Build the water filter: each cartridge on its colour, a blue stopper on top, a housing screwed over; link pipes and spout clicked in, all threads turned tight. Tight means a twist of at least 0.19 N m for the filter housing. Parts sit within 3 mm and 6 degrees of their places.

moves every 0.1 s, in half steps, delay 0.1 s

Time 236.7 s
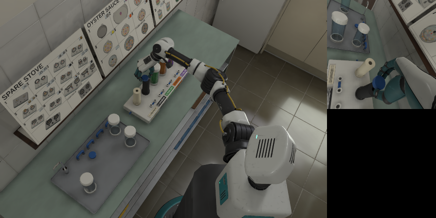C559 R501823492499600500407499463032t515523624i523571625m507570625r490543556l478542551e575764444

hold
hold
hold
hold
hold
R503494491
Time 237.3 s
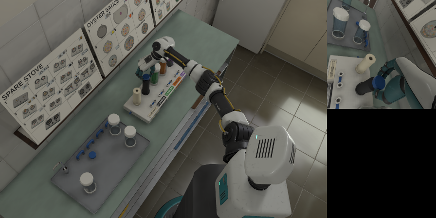C559 R502824494500600500408500462032t515523624i523571625m507570625r490543556l478542551e571766443

R502494489
hold
hold
R503506493
R503514493
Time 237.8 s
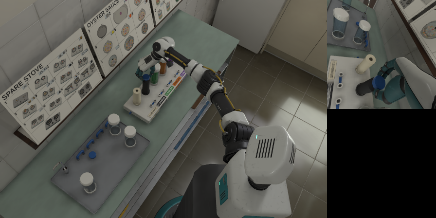C559 R502824494500600500408500462032t515523624i523571625m507570625r490543556l478542551e573765443

R503518493
R503514495
R501510494
R501508494
hold
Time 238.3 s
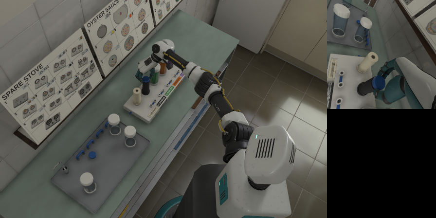C559 R502828494500600500408500462032t515523624i523571625m507570625r490543556l478542551e571768442

hold
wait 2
Rt500504500i500498500m500498500
Rt500499500i500499500m500499500
Rt500498500i500502500m500502500
Rt500496500i500505500m500505500
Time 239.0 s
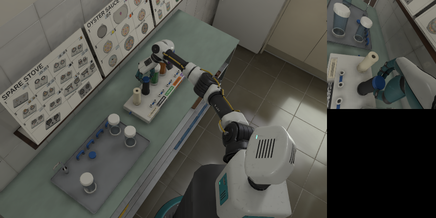C559 R502829494500600500408500462033t515522625i524571625m507570625r490543556l478542551e570768442

Rt500495500i500507500m500507500r500499502l500499501
Ri500505500r500497503l501498505
Ri500502500r500498506l500498503
Rr500499504l501498506
R503486493t501500500r500500503
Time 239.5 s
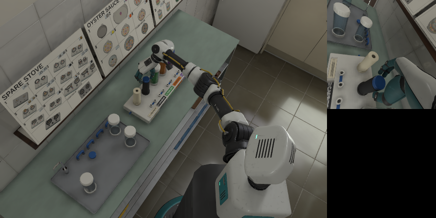C559 R502829494500600500408500462046t514517625i524577625m507577625r490541559l478540554e570768442

R500470490r500500502l501499504
R490456475r500500502
R471448448r500500502l500500502
R452454421r500500502
R441470403r500500502
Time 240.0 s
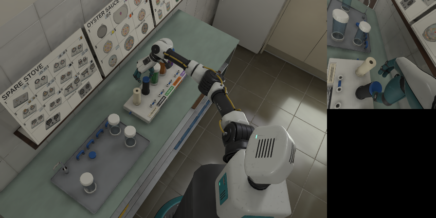C559 R499823490500600500408500462046t515516625i524577625m507577625r490541563l479539559e576765444

R436486397r500500502
R432494396498498502500
R430498400498496502500
R430500398
R430500398500494500500
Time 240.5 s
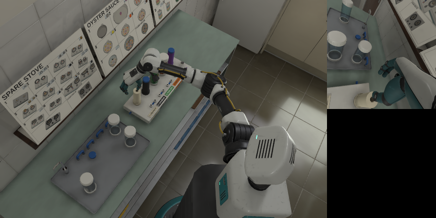C559 R483819466500600500408500461046t515516625i524577625m507577625r490540566l478539560e576770442

R432496396500490500500
R434490398500486500500
R436486397500482500500
R436492397500480500500
R438504399500482500500
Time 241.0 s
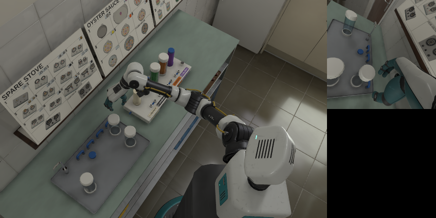C559 R466818441500600500412500452046t515517625i524577625m507577625r490540566l478539560e559787428

R440524401500486500500
R443542404500490502500
R448558411502494502500
R451568417
R454574423
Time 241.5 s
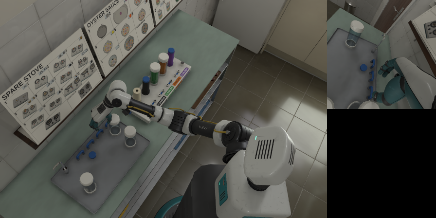C559 R451826417500600500418500443046t515517625i524577625m507577625r490540566l478539560e542795407

R455580427500500500500
R458584432
R463586439
R473580452
R485560470
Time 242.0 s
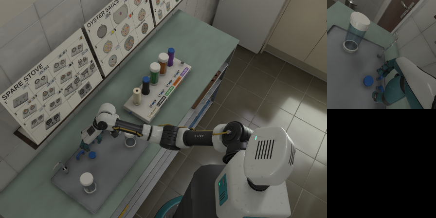C559 R439847400501600499418500442046t515517625i524577625m507577625r490540566l478539560e532796389

R496536489
R500514498
hold
hold
hold
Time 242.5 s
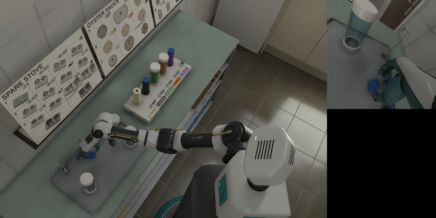C559 R437856396500600500418500442046t515517625i524577625m507577625r490540566l478539560e529795386

hold
hold
R502496502
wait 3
R504510497
R503524495
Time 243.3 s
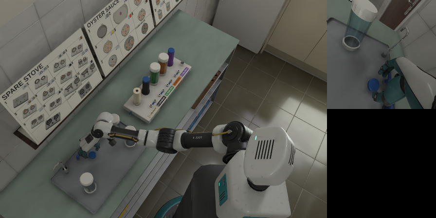C559 R437856396500600500418500442046t515517625i524577625m507577625r490540566l478539560e529794386

R503530495
R500524498
R502518498
R504512497
R504504497
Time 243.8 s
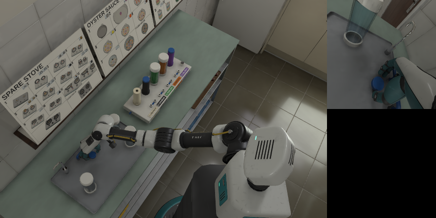C559 R437863396500600500418500442046t515517625i524577625m507577625r490540566l478539560e526792385

hold
hold
Rt500506500i500494500m500494500
Rt500503500i500499500m500499500
Rt500507499i500497500m499497500r500500498l500500498
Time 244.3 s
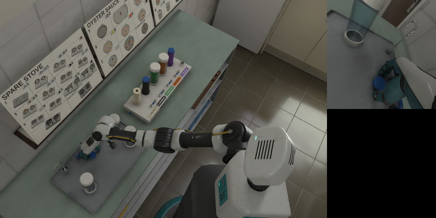C559 R437864396500600500418500442041t515519625i524574625m507575625r490540566l478539560e526791385

Rt500505500i500495500m500495500r500499500l501500500
Ri500495500m500495500
Rt500503500i500495500m500495500r500500501l500500501
Ri500499499m500499499
Rt500507498i500498499m500498499r500501498l500500498
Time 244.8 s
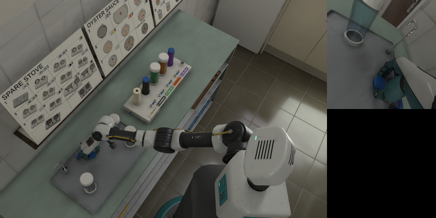C559 R437864396500600500418500442033t515522625i524570626m506571626r490540566l479539560e526791385

R504494499t500510498i500497499m500497499r500500497
R505482503t500509498l501501497
R510466509i499495500m500495499r500500497l501501497
R518438521r500500497
R528418532t501508498i499495499l500500498
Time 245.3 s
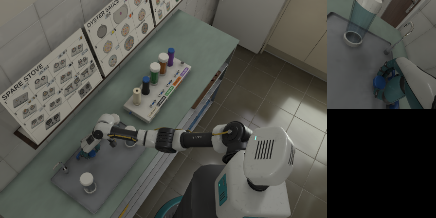C559 R438861398500600500418500442032t515524624i524571626m507571625r490540562l479540556e528793386

R532402543r500500497l500500498
R536400545
R537400549r500501497l500501498
R539402552
R542410558l500501498
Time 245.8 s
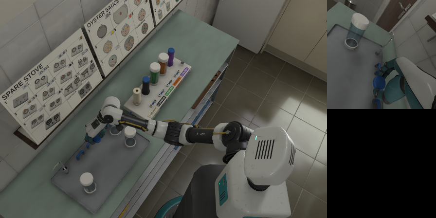C559 R446837409499600500418500442032t515524624i524570625m507571625r491541558l479540553e538798396

R547416563r499501498l500501498
R553424572
R558436577
R561452583r500502499
R563466587
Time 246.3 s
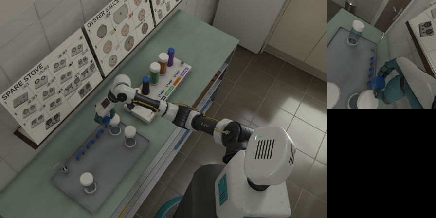C559 R458820426500600500418500442032t515524624i524570625m507571625r490542556l478542551e547793415

R566478590500502500500
R566490592
R564504590
R564512592
R564516590
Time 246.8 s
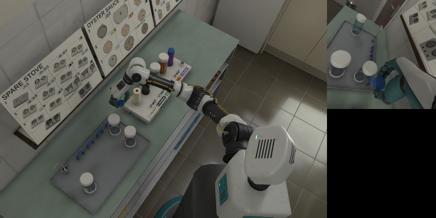C559 R473818449500600500418500443032t515524624i524570625m507571625r490543556l478542551e563782433

R562516591500502500500
R562514589
R559510581
R545510561
R529512538
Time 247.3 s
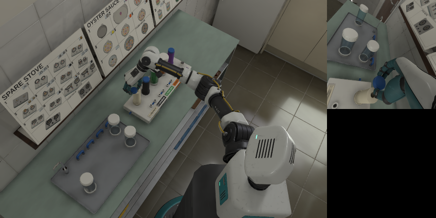C559 R488822472500600500417499444032t515524624i524570625m507571625r490543556l478542551e571772441

R512508512
hold
hold
hold
hold
R504504497
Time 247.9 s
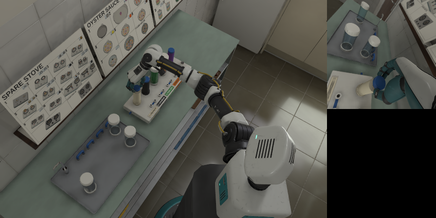C559 R490824475500600500417500444032t515524624i524570625m507571625r490543556l478542551e571771441

R504514497502502500500
R504518497
R501514496
R501510496t502509499
R501508496
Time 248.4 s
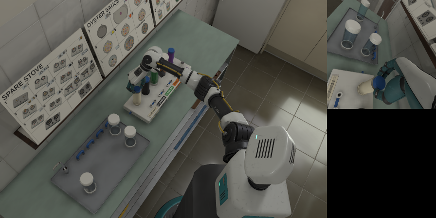C559 R491827475500600501417500444032t515524624i524570625m507571625r490543556l478542551e571772440

hold
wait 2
Rt500504499i500498500m500498499
Rt500499500i500499500m500499500
Rt500498500i500502500m500502500
Rt500496500i500504500m500504500
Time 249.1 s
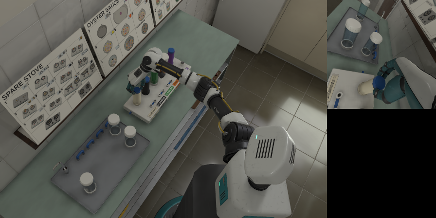C559 R491829475500600501417500444033t516522625i524570625m507571625r490543556l478542551e570773440

Rt500490500i500511500m500511500r500499502l500499501
Rt499483500i500516500m500516500r500496503l501497503
Rt499487500i500513500m500513500r500499505l500498505
Ri500507500m500507500r500499504l500499503
Rr500500507l500500502
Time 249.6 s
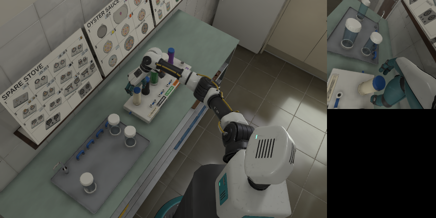C559 R491829475500600501417500444065t515507625i524587625m507587625r490541560l478539555e570773440

Rr500499505l501500502
R501488496r500500504
R501474492
R493458473r500500501l500500502
R480446443
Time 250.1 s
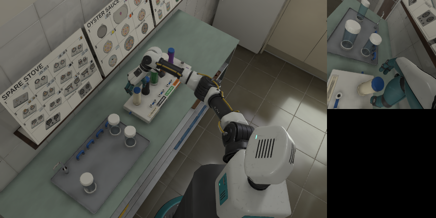C559 R490826475500600501417500444067t515506625i524587626m507587625r490541566l479539557e571772440

R469452412l500500502
R464466395
R461482389
R458490387498500500500
R456498388
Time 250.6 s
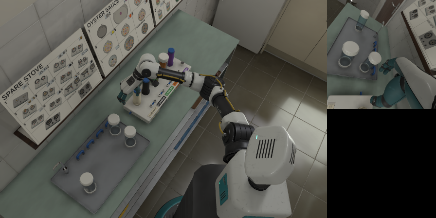C559 R482818452500600501417501444067t515506625i524587626m507587625r490540566l479539559e576771442

R456502388
R458508387
R460514387
R460518387
R459516389
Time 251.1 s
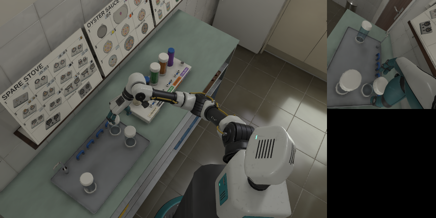C559 R471820425500600500417500444067t515506625i524587626m507587625r490540566l479539559e568789429

R457508392
R453494390
R449484393
R449482391
R451488391
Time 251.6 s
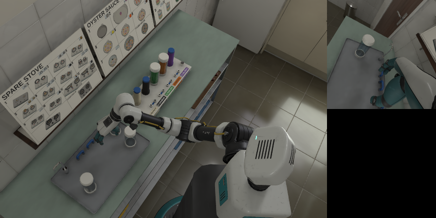C559 R460821398500600500417500444067t515506625i524587626m507587625r490540566l479539559e551804403

R451494391
R453500392
R453502390
R454504394
R454508394
